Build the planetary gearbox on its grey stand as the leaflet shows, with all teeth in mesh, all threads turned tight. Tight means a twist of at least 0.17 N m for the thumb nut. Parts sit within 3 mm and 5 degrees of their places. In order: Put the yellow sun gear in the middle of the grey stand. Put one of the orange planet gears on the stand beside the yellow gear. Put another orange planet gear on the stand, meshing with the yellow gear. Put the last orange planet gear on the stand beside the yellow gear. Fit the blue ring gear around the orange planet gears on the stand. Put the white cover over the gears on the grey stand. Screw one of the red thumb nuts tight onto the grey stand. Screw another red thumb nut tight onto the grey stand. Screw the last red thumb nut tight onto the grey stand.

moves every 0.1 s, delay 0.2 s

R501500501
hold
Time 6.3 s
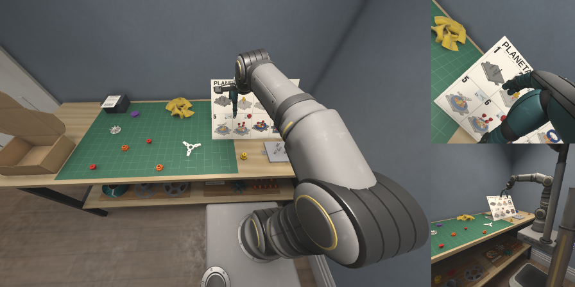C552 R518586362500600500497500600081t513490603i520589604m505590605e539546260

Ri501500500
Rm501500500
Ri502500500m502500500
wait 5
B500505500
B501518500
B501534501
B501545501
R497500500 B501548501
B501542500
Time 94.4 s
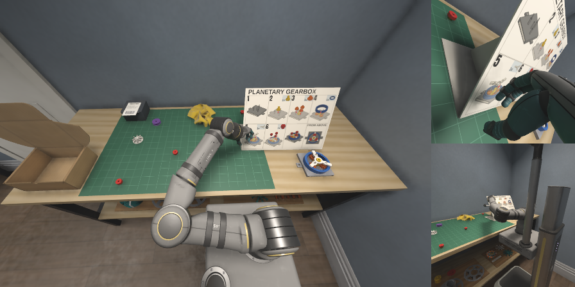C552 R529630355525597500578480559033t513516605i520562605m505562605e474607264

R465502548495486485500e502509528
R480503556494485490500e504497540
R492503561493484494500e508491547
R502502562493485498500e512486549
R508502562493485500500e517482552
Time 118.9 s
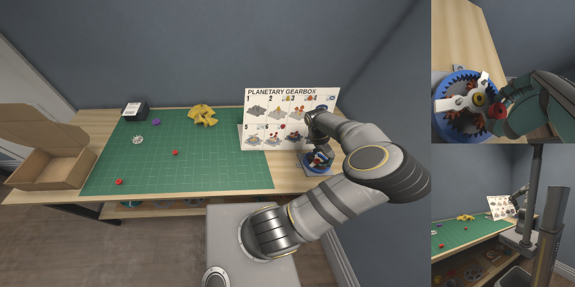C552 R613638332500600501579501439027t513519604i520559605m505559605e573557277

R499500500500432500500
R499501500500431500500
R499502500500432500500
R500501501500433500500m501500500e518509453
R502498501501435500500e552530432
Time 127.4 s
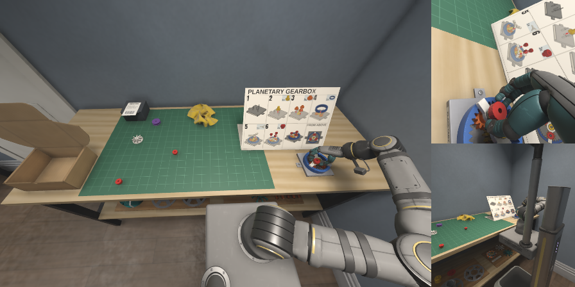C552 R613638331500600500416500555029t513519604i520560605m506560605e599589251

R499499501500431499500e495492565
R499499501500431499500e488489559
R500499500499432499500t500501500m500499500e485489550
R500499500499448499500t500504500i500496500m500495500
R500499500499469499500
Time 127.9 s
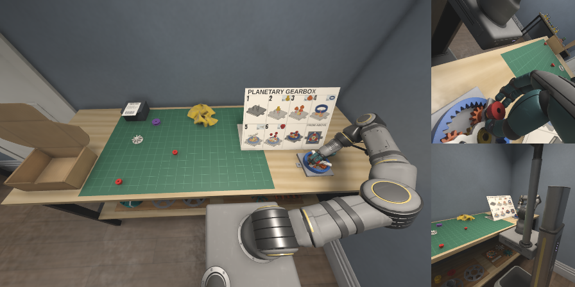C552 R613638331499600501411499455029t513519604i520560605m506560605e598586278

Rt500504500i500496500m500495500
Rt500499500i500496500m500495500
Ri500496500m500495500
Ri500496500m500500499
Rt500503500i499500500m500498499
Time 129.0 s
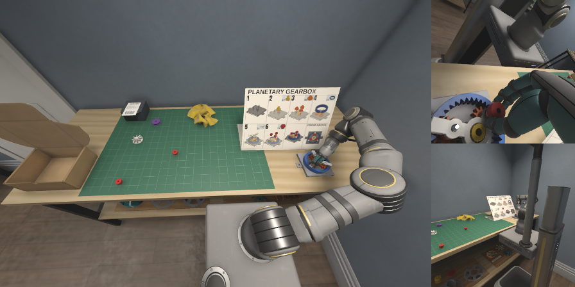C552 R613638331500600500411500455019t512522604i520554605m506554606e597585276

R500499500500569501500t502510498i499495499
R501500500500569501500t502511497m500493497e481469449
R500500500501569501500
R500500500500569500500
R500499500500569500500t501511497
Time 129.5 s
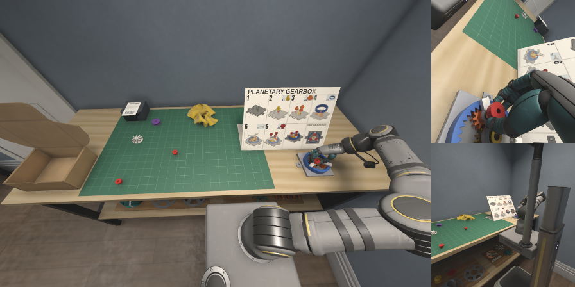C552 R613638332500600500415500553018t513522605i520554605m505553606e592574256

R500499500500569500500e446452489
R499500500501569500500
R499500500501569500500
R499501499500569500500
R499501499500559500500
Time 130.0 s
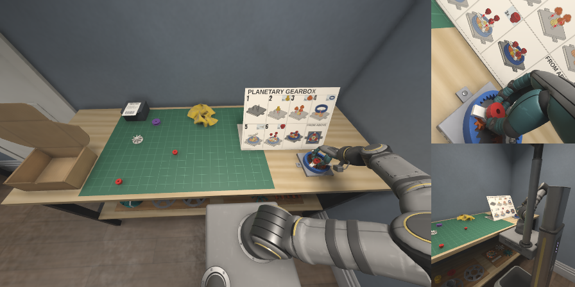C552 R613638332500600500504500600018t512522604i520553605m505553605e569554252

R499500499500545500500
R499500499500533500500
R499500500500527500500
R498500500500526500500
R498500500499527500500
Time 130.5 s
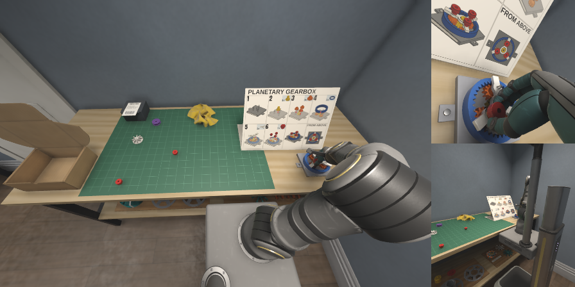C552 R613639331499600500571501570018t512523604i520554605m505554605e549547268

R499500500499532500500t503510498m500492497
R499500500499536499500
R500500501499540498500e519504503
R499500501499548499500
R500499501500558499500e551516510
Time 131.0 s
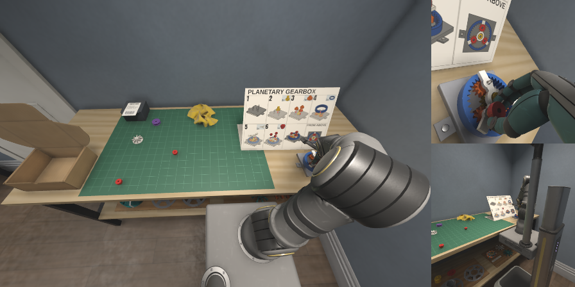C552 R613639331499600500595501530018t512523604i520555606m506554606e550547270

R500499501500565499500
R500500501500568499500e558532526
R499500502499569500500e553537530
R499500501499569500500
R499500501499569501500
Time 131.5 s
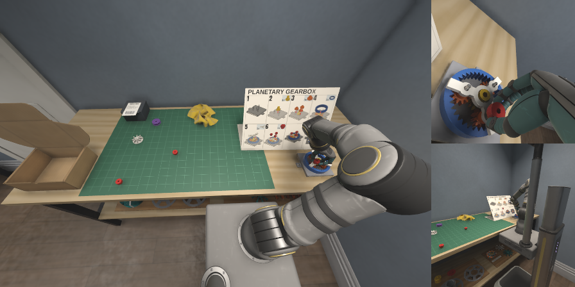C552 R613638331500600501583501444018t512523605i520554605m506553605e573557278

R499500501498566500500
R499500501498548501500
R500500501499527500500t503508498i499496499m499494498
R500500501500511500500t501503499i500499499m500498499
R500500501500502500500t499500500i500501500m500501500
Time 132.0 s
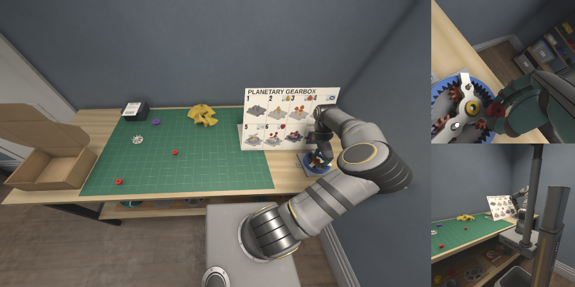C552 R613639331500600500506500400018t513523605i520554605m506553606e583569287

R500500501500481500500t500499500i500501500
R500500501500457500500t500498500i500502500m500502500
R500500501500440500500t500497500i500502500m500502500
R500499500500433500500t500495500i500504500m500505500
R500499500500432499500t500498500m500505499
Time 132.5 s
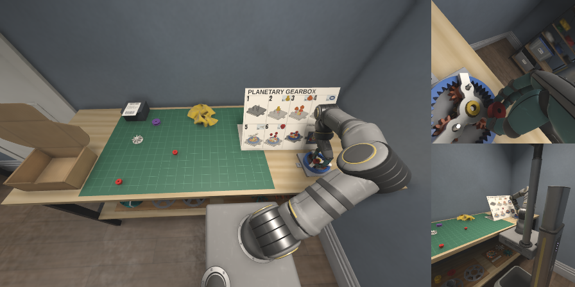C552 R613639331500600501530501405023t512521605i520557605m505556606e580565284

R499499500500432499500m500503499
R499500500500432499500
R499500500499431500500
R499500500499431500500
R499501500500432501500
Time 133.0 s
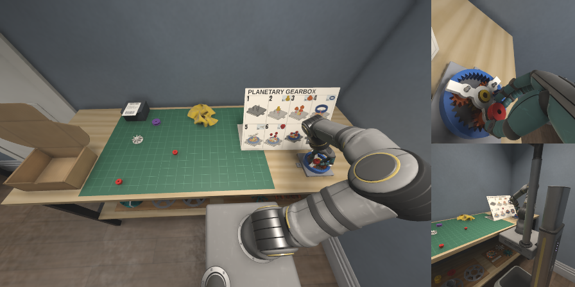C552 R613639332500600501597500478030t512518605i520560606m505561605e566552267

R499501501500434501500e511508450
R501499501502436500500
R503497501502437500500
R503496501503438500500
R502498501501437500500
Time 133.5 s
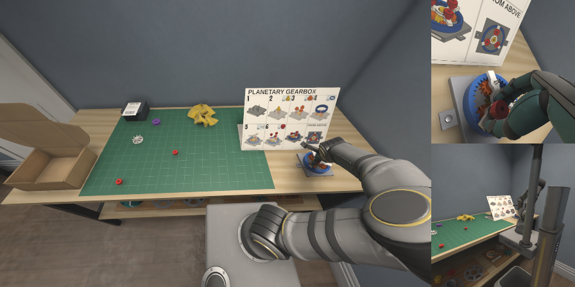C552 R613639331499600498570502572030t512518605i520560606m505561605e572558244

R501501501501435500500e552587477
R500502501500432500500e540561507
R499502501500431501500e530531529
R499501501500430500500e522506545
R499499502501430500500e519501555
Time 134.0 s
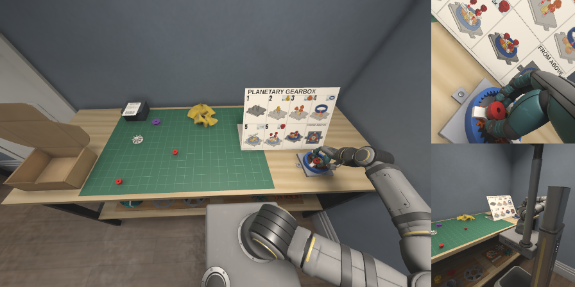C552 R613639331500600499480501598030t512518605i520560606m505561605e594589236

R500499502501431500500e516501561
R500499501501431500500e512502566
R500500501500431500500e502495566
R499500501500431499500e495490566
R499499501500431499500e488487561
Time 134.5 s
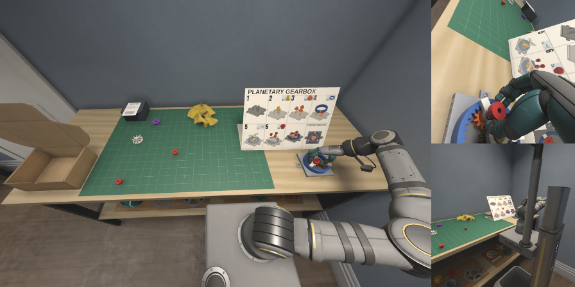C552 R613639331499600501405499530030t512518605i520560606m505561605e601589262

R500498500500431499500
R500498500499443499500t500506500i500494500m500496500e489495535
R500499500499465499500
R501500500499485499500t500506500i500494500m500496500
Rt500500499i500494500m500496501
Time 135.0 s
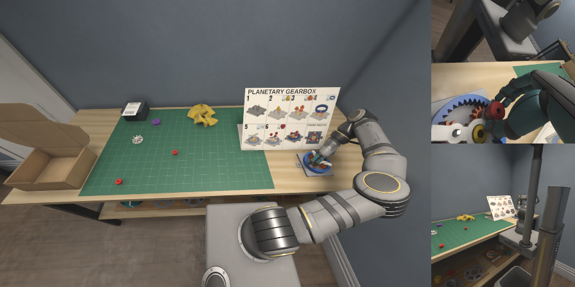C552 R613638331499600501421499438025t512521605i520558606m505559605e597586281

R500500500i500499499m500496500
Rt500499500m500495500
Rt501503500i499496499m500499499
Rt501508499i499493499m500498499
R500500501500501499500t501512497i499491498m500495497
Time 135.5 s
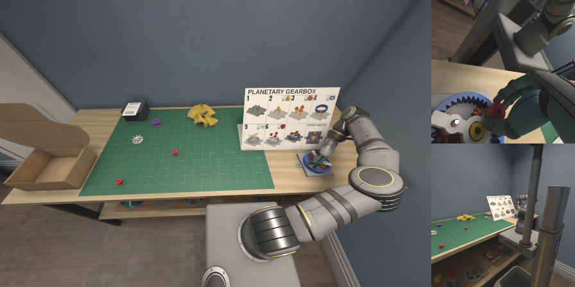C552 R613639331499600500426500433020t512521605i520554605m505554605e596586282

R500500501500504500500t502517495i498489497m499492497
R500500500500518500500
R500500500500539500500i498489497
R500500500500556500500t502516495e504492469
R500499501500565500500t502518494i498488496m500493497
R500499501500568500500t503520494i498487496m500492497
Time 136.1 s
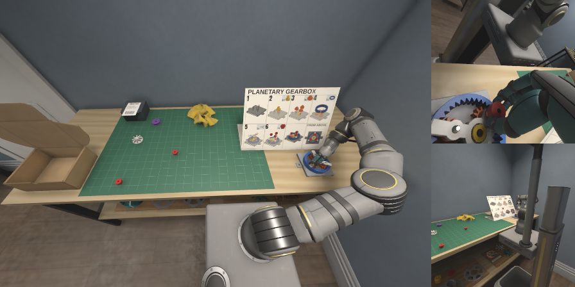C552 R613639331500600500410500457017t512523604i520553606m505553605e598585276

R500499500500569500500t503522492i498486495m500491496
R500499500500569501500t504523492m500490496e481469448
R500499500501569501500
R500499500501569500500
R500499500500568500500e454455474
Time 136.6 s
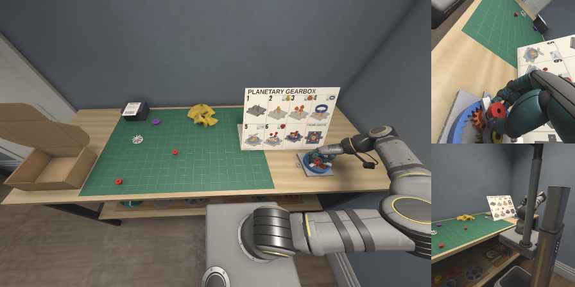C552 R613639332500600500416500555017t511523604i521552606m505553605e592574255

R500500500500568500500
R499500500500568500500
R499500500500567500500
R499501500500564500500
R499501500499558500500t506524491i496486495
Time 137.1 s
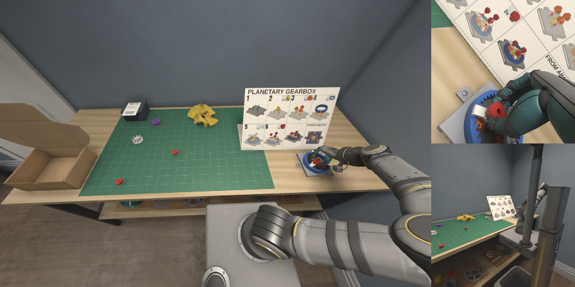C552 R613639332499600500505500600017t511523604i521552606m505553605e569554252

R499501499500546499500
R499499500500535499500
R499499500500528500500
R499500500500526500500
R499500500499527500500
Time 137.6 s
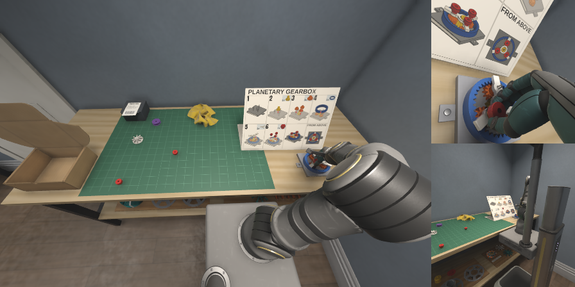C552 R613639331499600500572500570017t511524604i520553606m505553605e549547268

R498500500499532500500
R499500500499539499500e512502504
R499500501499546499500t506522492i497484494
R500500501499554499500e543512507
R500500501499561499500
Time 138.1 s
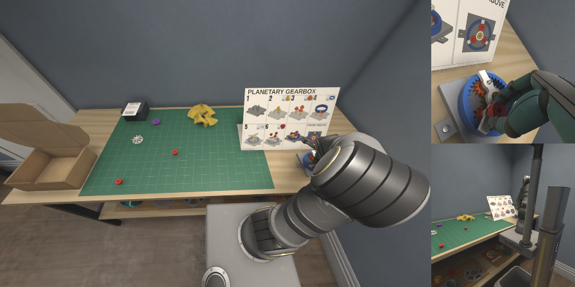C552 R613639331498600501596501528017t511524604i520554606m505554605e551547270

R500500501499566499500e559528522
R500500501499568500500e558535528
R500500501499569500500
R499500501498567500500
R499500501498560500500
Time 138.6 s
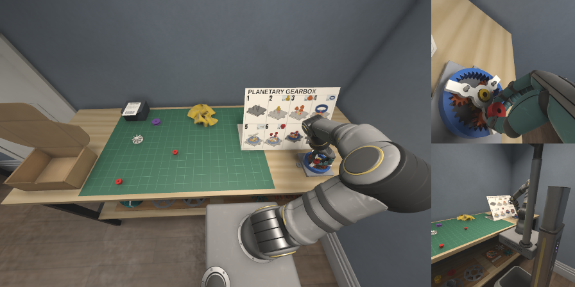C552 R613639331500600502578501438017t512524604i519553606m505553605e574558279

R499500501498549501500
R499500500499531501500
hold
R498500500500505500500
hold
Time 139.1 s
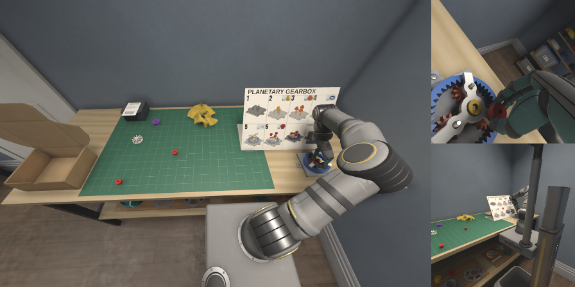C552 R613639331500600500515500401017t508524604i519552606m505554605e582568287

Rt511523492i498485494
R498500501499501501500
R498500501499508501500
R498500501500514501500
R498500501500513500500
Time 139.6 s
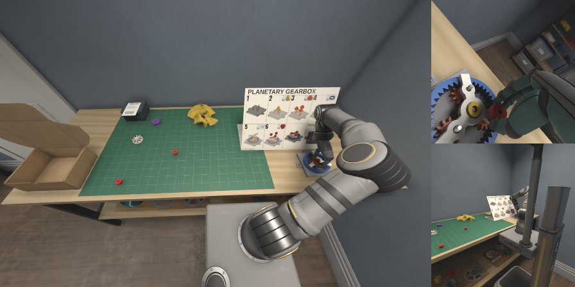C552 R613639331500600500512500401017t508524604i520552606m505554605e582569287

Rt512523492
hold
hold
R498500501500508501500t513523491i497485494
R498500501500514501500
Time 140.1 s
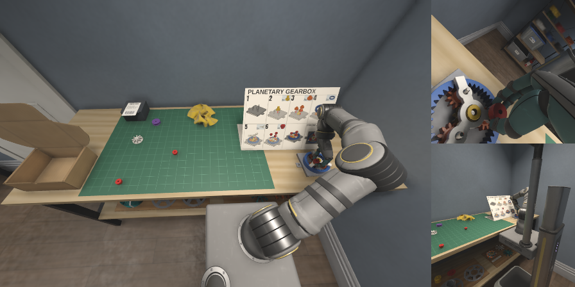C552 R613639331501600500499500400017t508524604i520552605m505554605e583570288

R498500501500513501500
hold
hold
hold
Rt510518495i498488496m499491497
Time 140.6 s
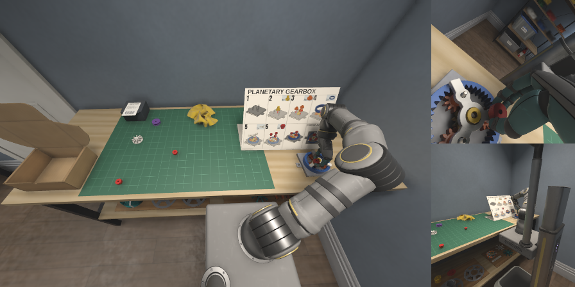C552 R613639331500600501486501401017t510524604i520551605m505555605e584572289

Rt504506499i499496499m500497499
Rt500499500i500501500m500501500
Rt500499500i499501500m500501500
Rt500498500i499502500m500502500
Rt501498500i499502500m500502500
Rt501495500i499506500m500505500
Rt502497500i500506499m500503500
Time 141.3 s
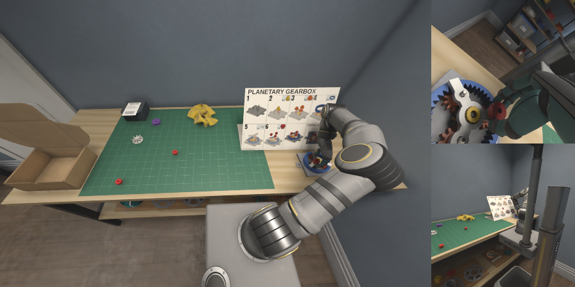C552 R613639331500600500485500401023t509521604i520555606m505557606e584572289

Rt502498500i500505499
R500497500t502500500i500502499
R499487500500498500500i500499500
R494477501500493500500t501498500i500501500m500502499
R476473504500480500500
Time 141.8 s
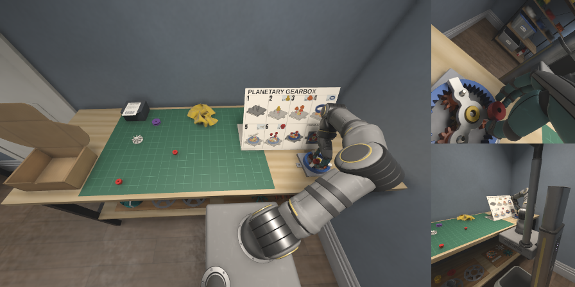C552 R613638331500600500486500401030t512518604i520561605m505560606e584571288

R456477506500466500500
R439487508500456500500
R431496508499453499500
R428501509499452500500
R427502508500451500500e461475489
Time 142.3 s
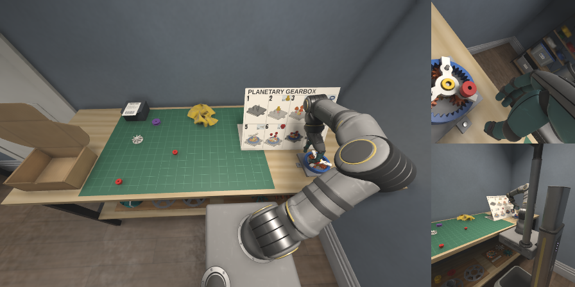C552 R594630334500600500534500406033t512517604i520562605m505562605e573559284

R427502506500451501500e460478487
R427503505500451500500e460481486
R428503504500452500500e462484485
R428503504500452501500e463487483
R428502502499452501500e471490484
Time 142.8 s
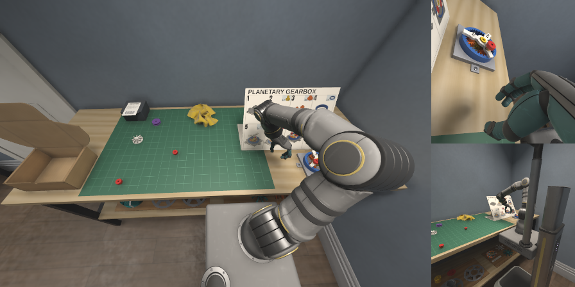C552 R562631337501600500589499455033t512516604i520562605m505562605e556550278

R428503501499452501500e485495489
R428503500500452501500e498499496
R428502500500451501500e503501501
R427502499500451501500e501501504
R427501498500451501500e496500504
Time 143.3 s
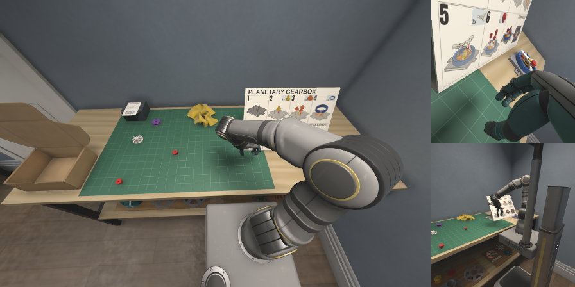C552 R530632337501600500596499528033t512516604i520562605m505562605e548547274

R427502497500452501500e492500503
R427501496500452501500e488499501
R427502495500452502500e484499499
R427501494500451502500e479497494
R428502492499451502500e472497485
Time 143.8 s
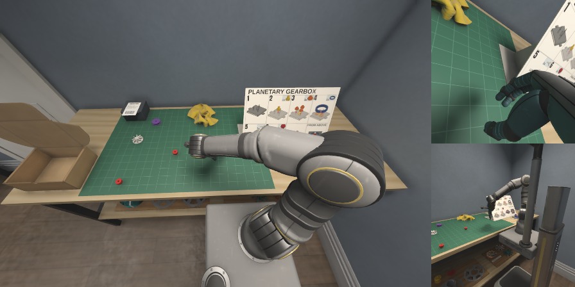C552 R498633336501600500551499586033t512516604i520562605m505562605e543547275

R427501491500451501500e460499471
R427501491500451501500
R427500491500451502500
R428500491500451502500
R428500490500451502500
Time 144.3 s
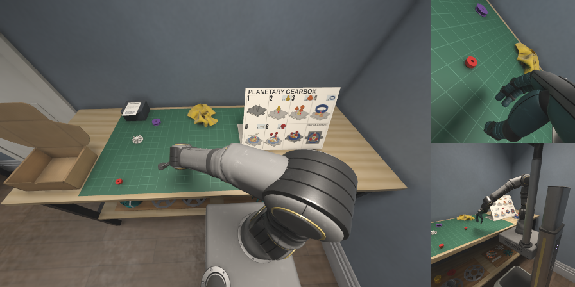C552 R466635331502600499479501598033t512516604i520562605m505562605e526547264

R428500488500452502500
R429500487500452503500
R429499486499451503500
R429498485499451503500
R429497483499451503500
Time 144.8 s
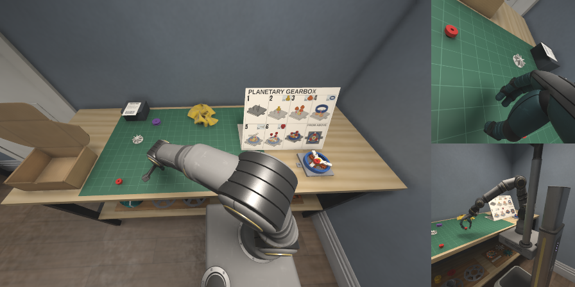C552 R435637324503600500418502557033t512516604i520562605m505562605e513552272

R429497481499451503500
R432499482499452502500
R438502484499456502500
R454508489499464502500
R470511493499474502500
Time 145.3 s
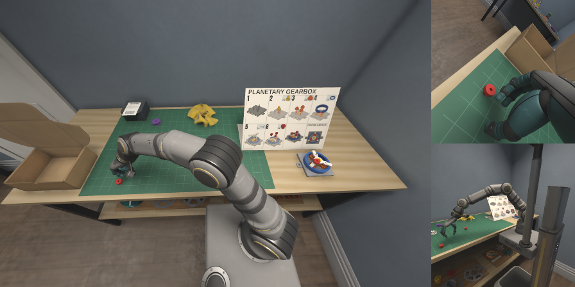C552 R404638315502600500401502487033t512516604i520562605m505562605e498569290

R486509498499485502500
hold
R500499501500499501500
hold
hold
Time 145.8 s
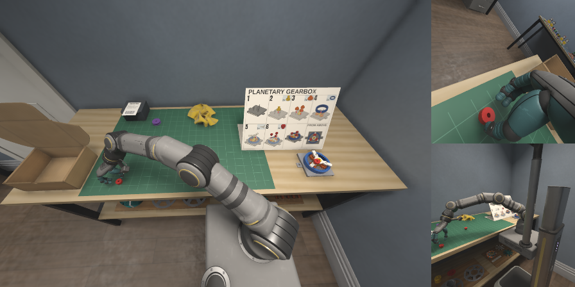C552 R396642313500600499407500464033t512516604i520562605m505562605e490581295

hold
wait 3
R500508500
R498516500
R498521500
R498519500t500503500i500498500m500498500
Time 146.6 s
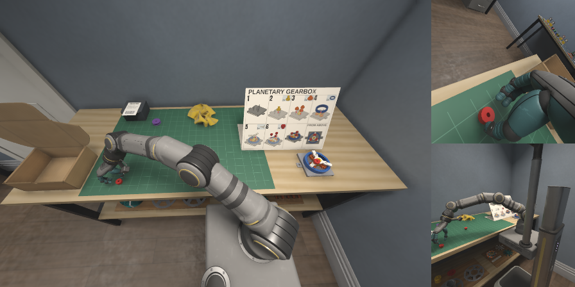C552 R396644313500600500407500464033t512516604i520562605m505562605e490582295

R500512500t500505500i500496500m500496500
R501506500500499500500i500496500
R501501501t500504500i500496500m500496500
Rt500503500i500496500m500496500
Rt500503500i500496500m500496500
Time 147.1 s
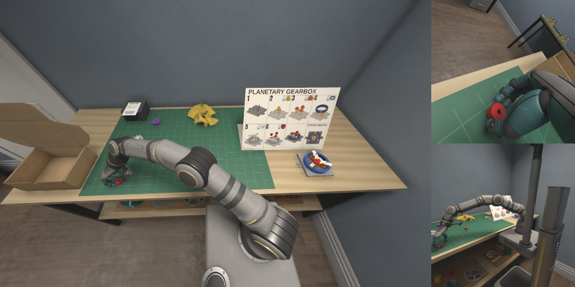C552 R396650313500600500407500464024t512521604i520558605m505558605e489585296

Rt500503500i500496500m500496500
Rt500499500i500495500m500501500
R502498500t501503500i500499500m500499500
R505489500t501508498i499499499m500497499
R512478501500501500500t501507498m500498499
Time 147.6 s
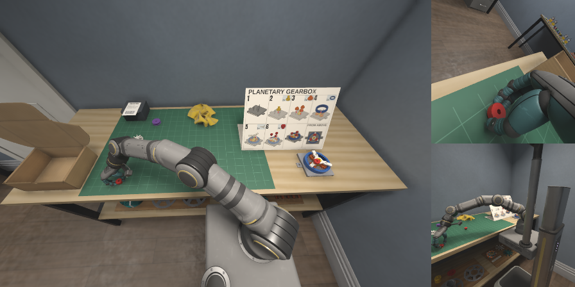C552 R396649313500600500407500464021t512521605i520554606m505556605e489585296

R529470503500502500500t500504499e524461496
R548467505500502500500t500504499m500498499e538448495
R563468506500502500500e549444492
R571471506500503500500t500506499i500497499m500497499
R574474506
